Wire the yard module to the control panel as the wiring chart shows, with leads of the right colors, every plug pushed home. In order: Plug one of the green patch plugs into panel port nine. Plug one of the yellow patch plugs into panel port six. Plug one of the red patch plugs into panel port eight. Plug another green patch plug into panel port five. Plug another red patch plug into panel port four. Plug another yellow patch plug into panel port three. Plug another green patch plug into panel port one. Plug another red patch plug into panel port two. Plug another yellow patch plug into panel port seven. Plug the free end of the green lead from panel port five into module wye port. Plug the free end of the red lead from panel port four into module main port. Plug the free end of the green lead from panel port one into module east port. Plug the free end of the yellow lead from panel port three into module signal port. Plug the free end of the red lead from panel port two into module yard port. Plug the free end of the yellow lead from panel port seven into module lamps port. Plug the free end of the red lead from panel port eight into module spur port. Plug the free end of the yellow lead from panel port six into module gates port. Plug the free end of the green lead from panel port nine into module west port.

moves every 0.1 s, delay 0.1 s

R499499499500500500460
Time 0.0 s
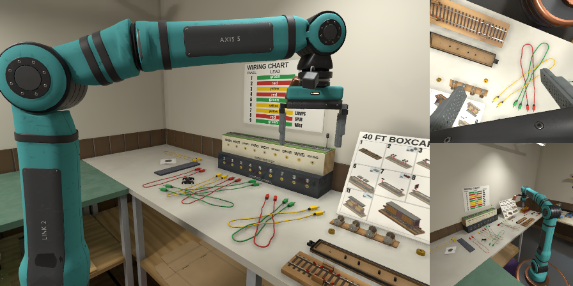C512 R557535392500600500402500522110

R499502504502501499460
R499507511504502499460
R499516523507504498460
R499526535511506497460
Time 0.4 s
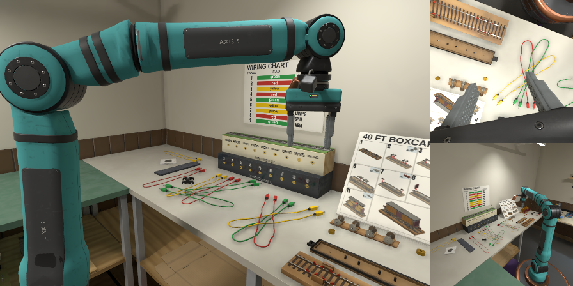C512 R557537395501600503403500524060

R500533544514508496471
R500536549515509495500
R501537551516510495500
R501538552516510494500
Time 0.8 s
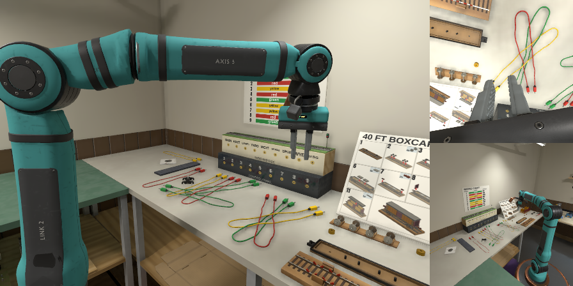C512 R558549411506598518406500533020

R501538551516510493500
R501537551516509492500
R501537551516509492500
R502537551516510492500
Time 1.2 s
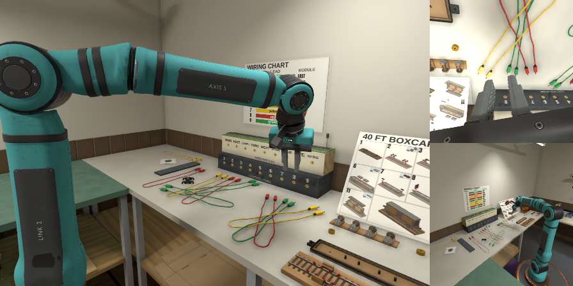C512 R559563430517592535410500544020

R502537551515510491500
R502536550515510490500
R501535548514509490500
R501534546514509491500
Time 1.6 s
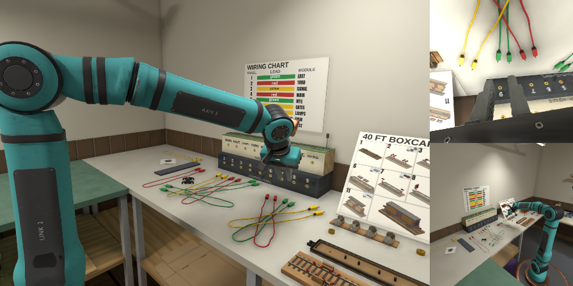C512 R560577448532582548416500555020

R501530536511507492500
R501524522509506494500
R500515509505504495500
R499507503
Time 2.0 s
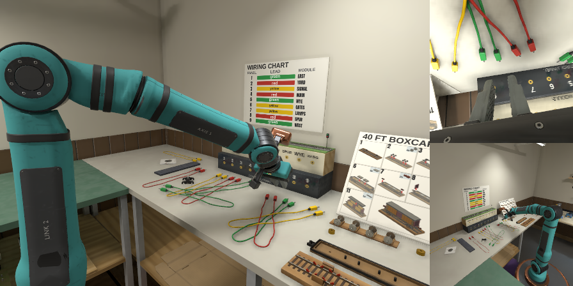C512 R561587460543572554422500562020

hold
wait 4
R499498499
R498497499
hold
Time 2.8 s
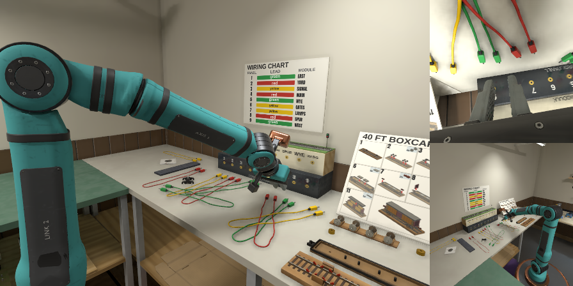C512 R561589461545571555422501563020

hold
hold
R504507503501499500500
R508516508
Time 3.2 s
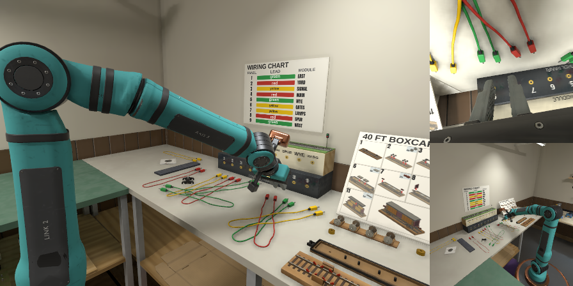C512 R561588461545571555422501563020

R513524513
R514526516500499500500
R512523514
R508520511
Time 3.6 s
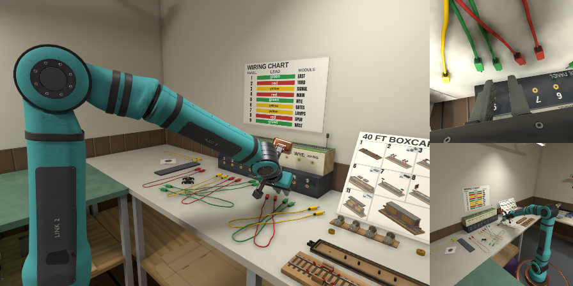C512 R565597465544571556421500562020

R504516506
R501514502
R499508500
R499503499
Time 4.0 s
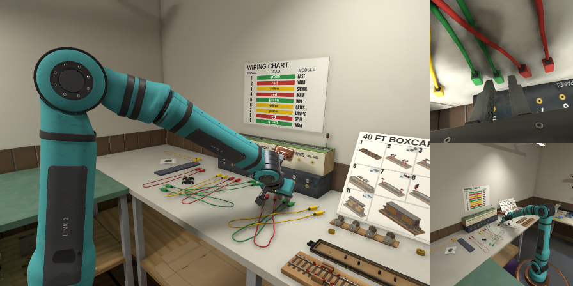C512 R567604468544571556421500562020

hold
hold
hold
R499498500500500500479
hold
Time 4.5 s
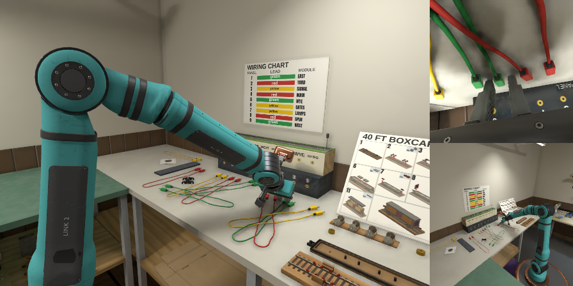C512 R567604468544571556421500562020

hold
hold
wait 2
R499488499
R500478500
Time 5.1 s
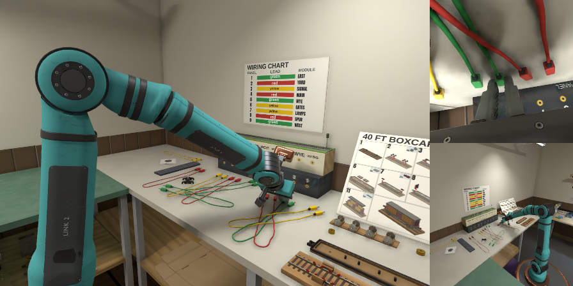C512 R567604468544571556421500562011

R508471502501502500500
R518473506501505500500
R534484512500508500500
R543495517500510500500
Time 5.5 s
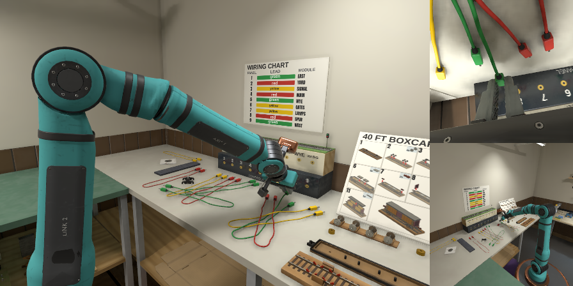C512 R571595469545571554424499565011

R540502518500508500500
R529501515
R514499509
R505498504
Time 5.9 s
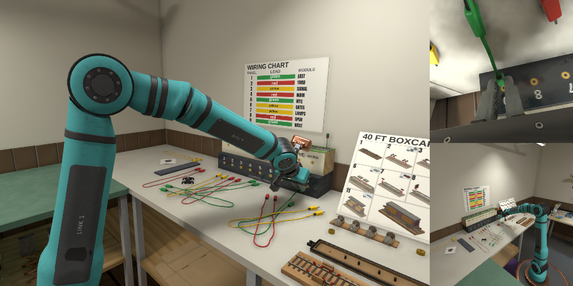C512 R585596475549571550429499571011

hold
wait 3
R501498500
R503498502
R504498503
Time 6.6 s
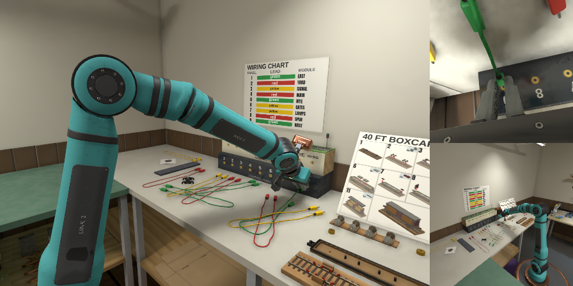C512 R586596476550571550429499571011

R504499504
R504499504
R504499504
R504498504
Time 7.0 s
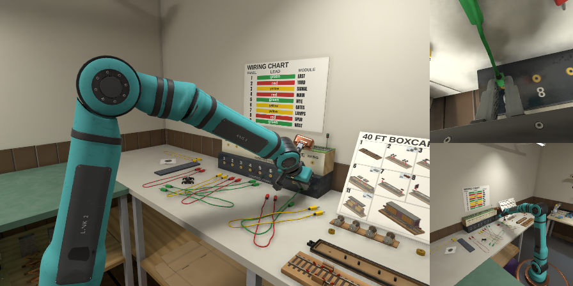C512 R587596477550571550429499571011

R504498504
R505498505500501499500
R505498505
R505498504
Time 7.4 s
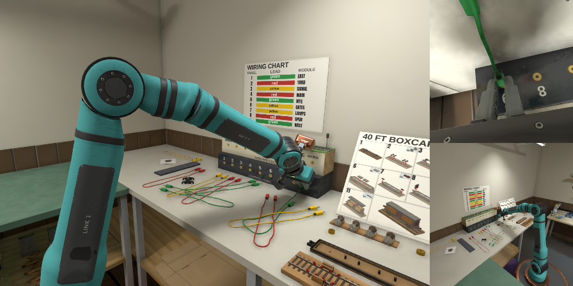C512 R589596479550571550429499571011

R505499505
R506499506500500499500
hold
R502499502
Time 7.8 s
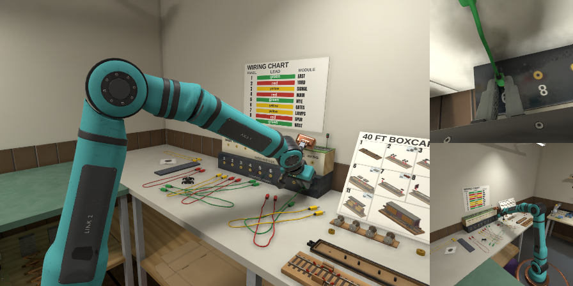C512 R590596480550571550429500571011

R501499500
hold
hold
R499498499500500500500
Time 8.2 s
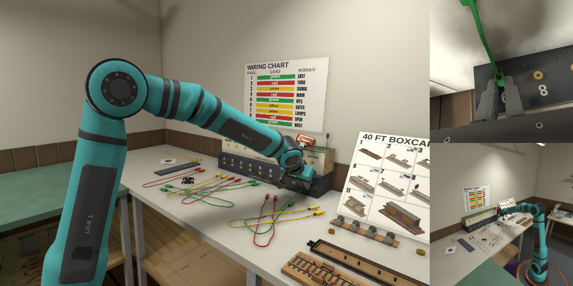C512 R590596480550571550429500571011

hold
hold
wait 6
R499498499500500500514
R499498499500500500510
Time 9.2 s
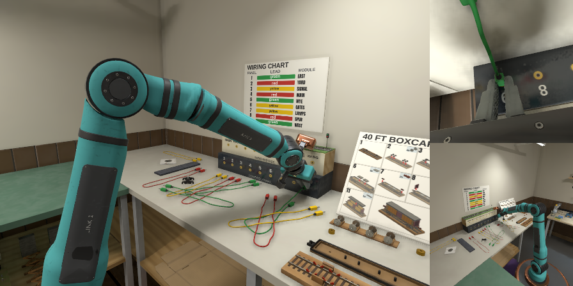C512 R590596480549571550429500571014

hold
hold
R496495496
R492489491501501499500
R489486478501505499500
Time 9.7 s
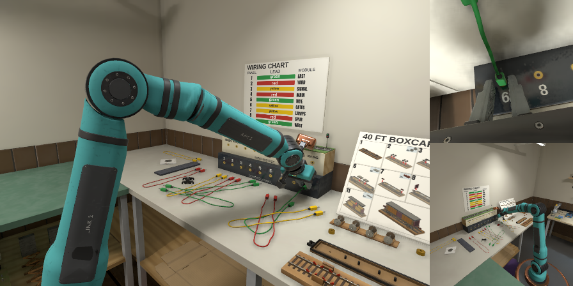C512 R590595480549572550429500571021

R488489462501511499500
R489496448500517500504
R491502441500520500500
R492505446500519500500
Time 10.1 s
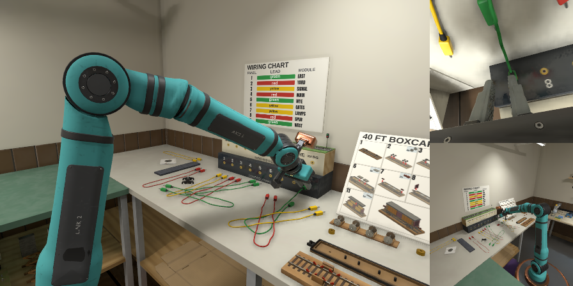C512 R586592468555571544438499578025

R494504457500515499500
R497502471499510499500
R498501485
R499500494499502500500
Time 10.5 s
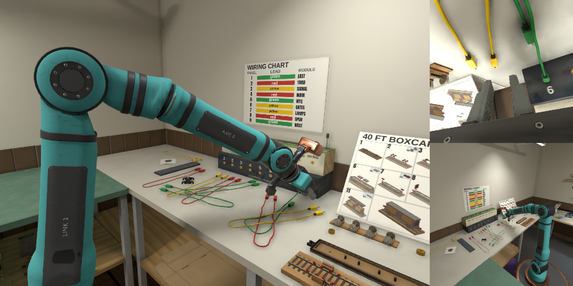C512 R584594452563570533454499589025

hold
hold
R502504501
R504510502
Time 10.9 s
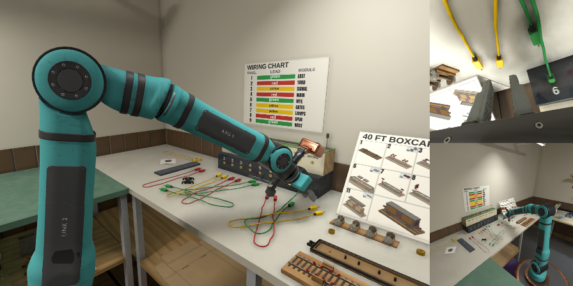C512 R584594451563571532456500590025

R507517504
R509520504500499500500
R508519504
R507515503
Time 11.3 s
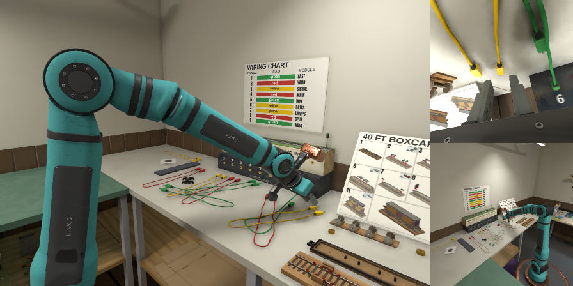C512 R587600452563571532455500589025

R503508501
hold
hold
hold
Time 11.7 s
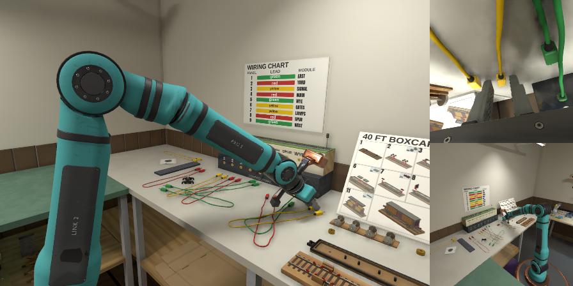C512 R589604453563571532455500589025

R499499500500500500475
hold
hold
hold
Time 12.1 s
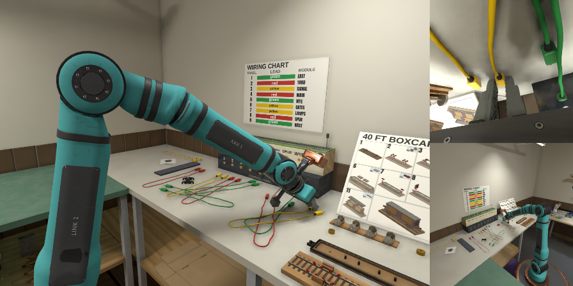C512 R589604453563571532455500589011

hold
hold
R493492501500499500500
R487485505500497500500
R480473514500495500500
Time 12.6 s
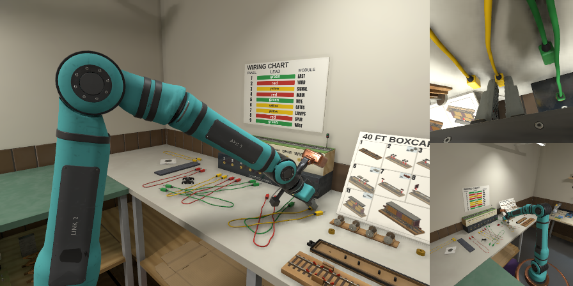C512 R588603454563571532454500589011

R475467524500493500500
R471468535500493500500
R468474543501492500500
R466483549501492500500
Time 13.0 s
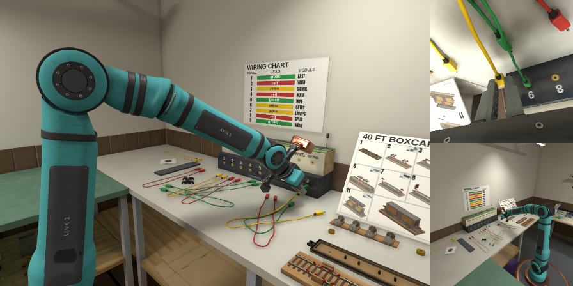C512 R579593463560571537447501585011

R465489551501492500500
R464492552501492500500
R463494552501492500500
R463497552500492500500
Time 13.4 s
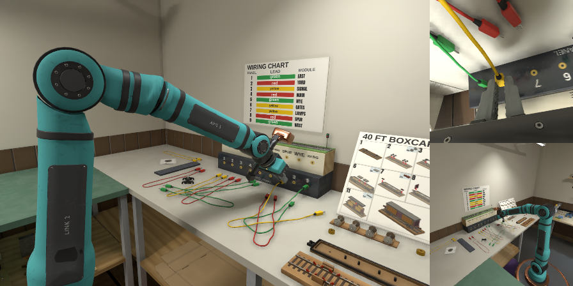C512 R567589482557571543439500580011

R465501550500492500500
R473509544500492500500
R483516536501493501500
R495517527
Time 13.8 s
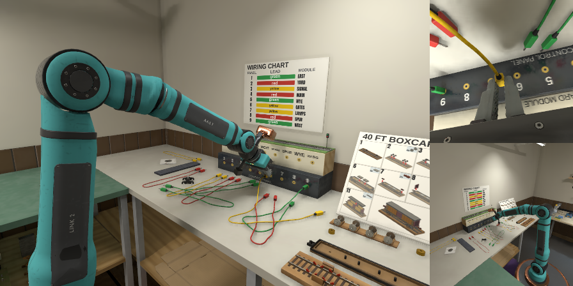C512 R556591499552571547432501573011

R504513519
R505506511
hold
hold
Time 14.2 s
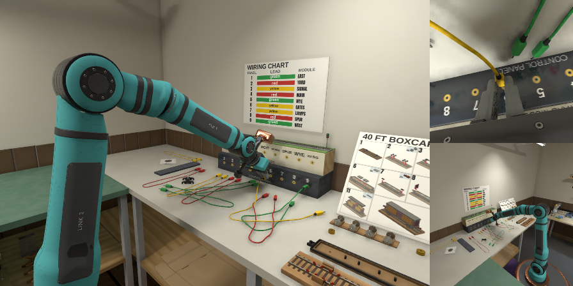C512 R556596506550571549430500572011

hold
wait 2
R501498501
R502498502499500500500
R503499504498500501500
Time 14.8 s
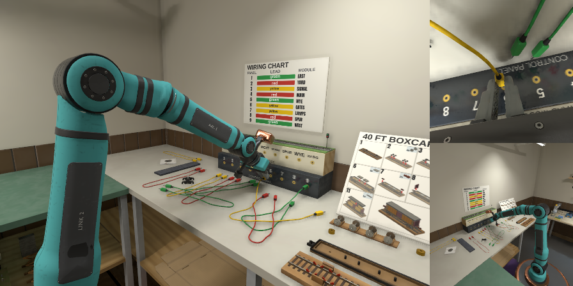C512 R557596506551571549430500572011

R503499504
R504499504
R504498504
R504499504
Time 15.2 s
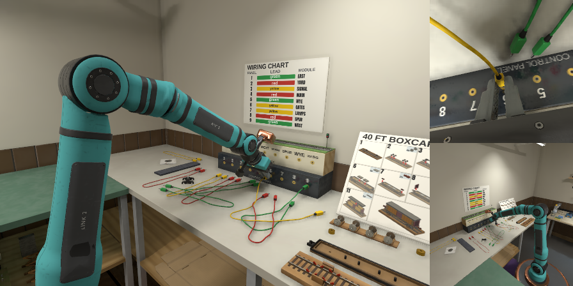C512 R558596508550572548430500572011

R504499504
R504498504
R505498505
R505498505
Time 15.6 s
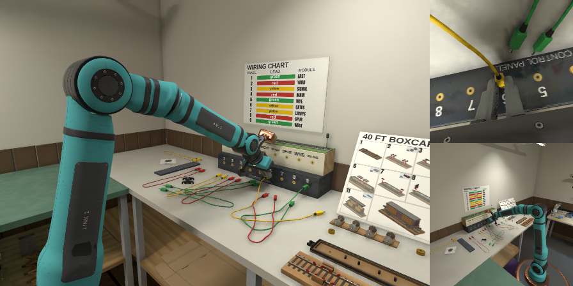C512 R560596509550572548430500572011

R506499506
R506499506
hold
R503498503
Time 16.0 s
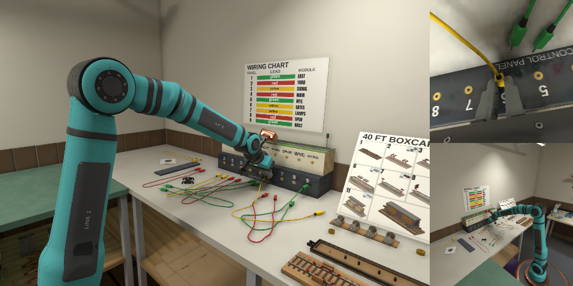C512 R561596510549573547430500572011

R501499501
hold
hold
hold
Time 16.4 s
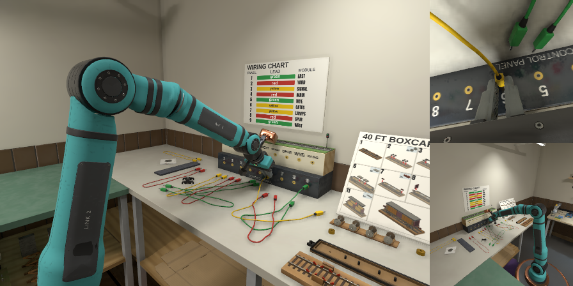C512 R561596510549573548430500572011

R499498499500500500500
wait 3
R499498499500500500514
R499498499500500500510
hold
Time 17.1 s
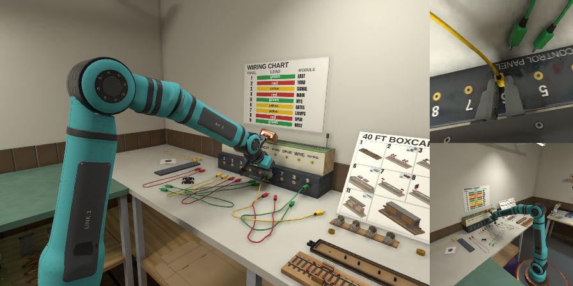C512 R561596510549573548430500572012

hold
hold
R497495497501500499500
R494489493
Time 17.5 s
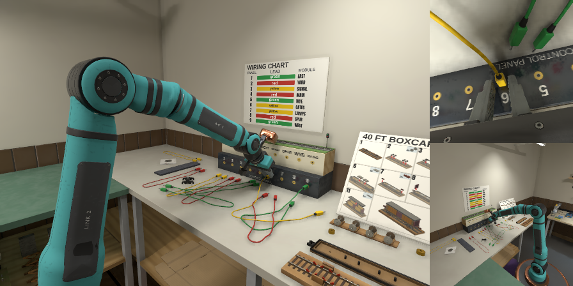C512 R561596510549573548430500572021

R488486480
R484487466501501499500
R481493453501502499500
R482499445501503499500
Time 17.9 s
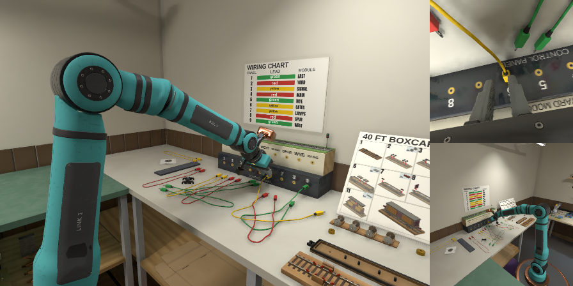C512 R557592502550572548431500572021

R483504443500503500500
R484505445500503499500
R487504455500503499500
R490502467
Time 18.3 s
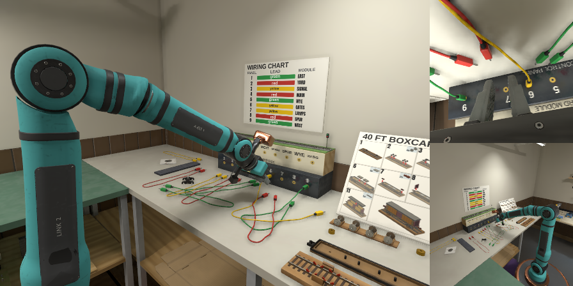C512 R551593482553571547433500574021

R495501480
R497500491
hold
R499499499
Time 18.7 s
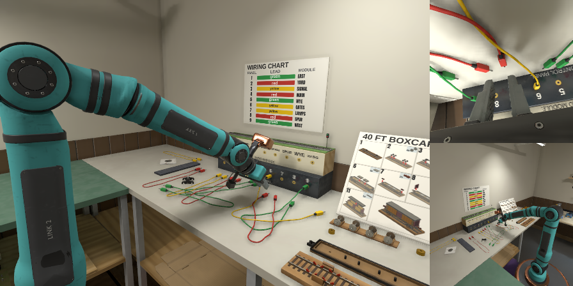C512 R549594476554570547434500575021

hold
hold
R501505502
R504515507
R506523511
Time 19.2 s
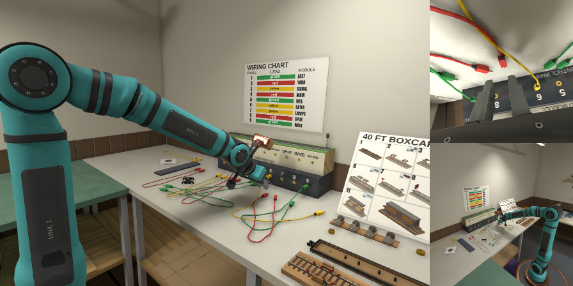C512 R549595476554571546434500575021

R506524512
R504517508
R501508504
hold
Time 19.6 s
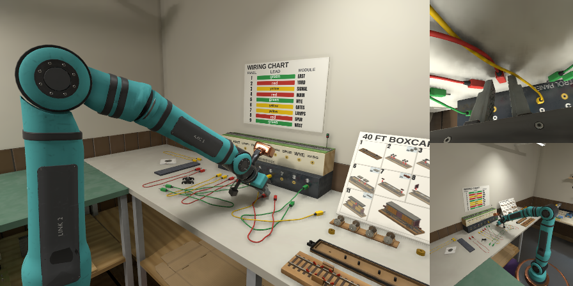C512 R552603480554571546434500575021

R499499499
R499499499500500500479
hold
hold
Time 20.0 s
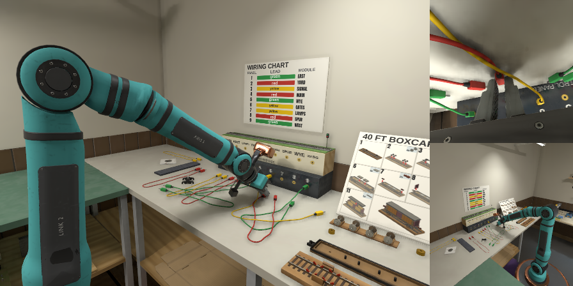C512 R551604480554571546434500575011

hold
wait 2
R499490499
R500481499
R505472500
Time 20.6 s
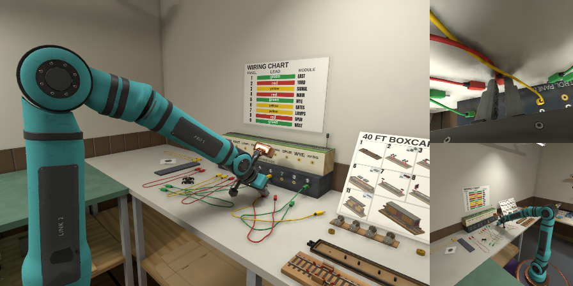C512 R551603480554571546434500575011

R513470501500499500500
R528478504501497500500
R541490506501496500500
R550500509500496500500
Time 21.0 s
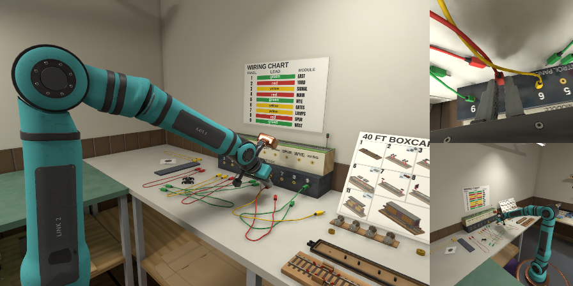C512 R556594481553571547433500574011

R549503511500497499500
R539502512500498499500
R525501511
R512499507
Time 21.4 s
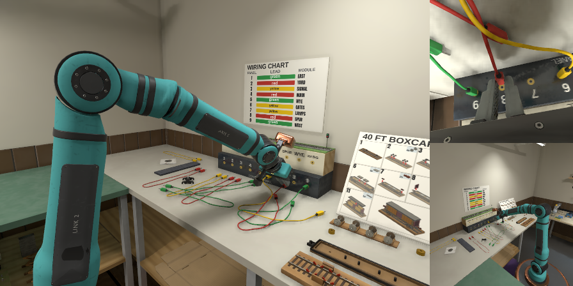C512 R573595485550571549430500571011

hold
R500498500
hold
hold
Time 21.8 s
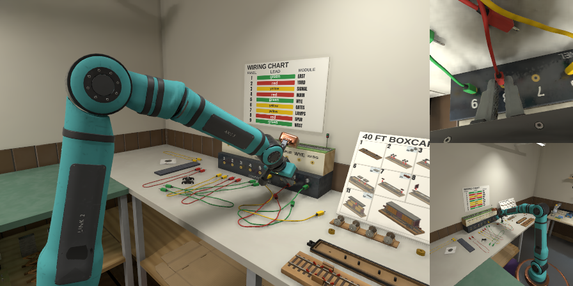C512 R577595487551571549430500571011

R500498500
R502498502500499500500
R503499503
R504499504
R504498504
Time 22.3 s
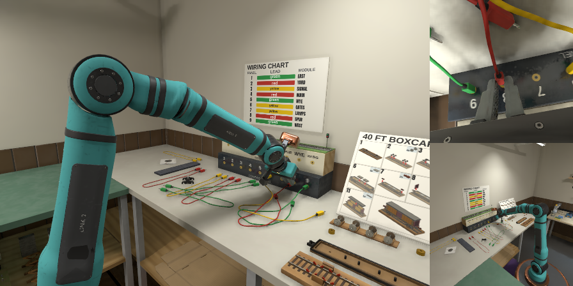C512 R578595488550571550429500571011

R504498504
R504499504
R504498504
R505498505
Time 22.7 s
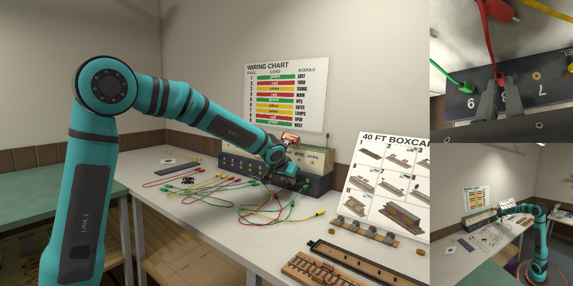C512 R579595489550571550429500571011

R505498505
R506499506
R506499506
hold
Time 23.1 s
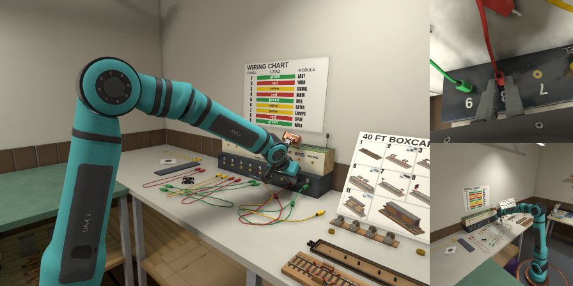C512 R580595490549572549429500571011

R503499503501500499500
R501499501
hold
hold
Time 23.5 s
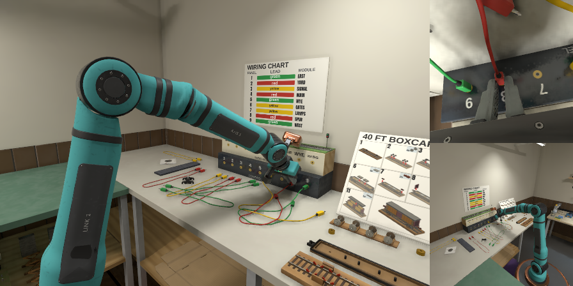C512 R580595490549571550429500571011

R499498499500500500500
hold
hold
hold
R499498499
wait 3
R499498499500500500515
R499498499500500500510
